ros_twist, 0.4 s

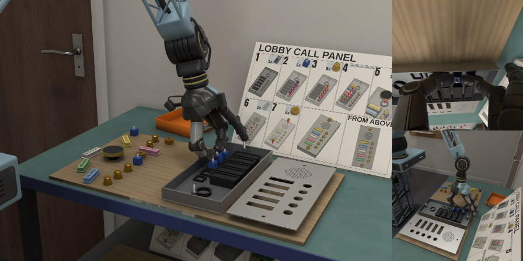R 681 -252 40, 4 -26 -96, 100 -6 6, 10, tips 0 -19 158, 30 109 168, 0 15 160, -30 108 169. Camera -432 -747 557, 84 41 -35, 44 -90 1

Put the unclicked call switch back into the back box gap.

twist: {linear: {x: 0.004, y: 0.001, z: -0.003}, angular: {x: -0.01, y: 0.09, z: 0.00}}
gripper: {position: 0.000}
thumb: {thumb_x: 0.000, thumb_y: 0.000, thumb_z: 0.000}
index: {index_x: 0.000, index_y: 0.000, index_z: 0.000}
middle: {middle_x: 0.000, middle_y: 0.000, middle_z: 0.000}
ring: {ring_x: 0.000, ring_y: 0.000, ring_z: 0.000}
